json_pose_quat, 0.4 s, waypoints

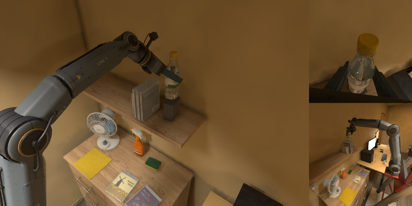R 727 -30 717, 67 -37 -64, -48 -88 0, 61. Camera 68 -434 1164, 62 49 -61, 62 -79 -1
{"arm": {"position": [0.727, -0.030, 0.717], "rotation": [0.105, 0.878, -0.223, 0.410], "gripper": 0.061}}

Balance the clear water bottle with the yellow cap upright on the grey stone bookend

{"arm": {"position": [0.730, -0.030, 0.714], "rotation": [0.105, 0.878, -0.223, 0.411], "gripper": 0.051}}
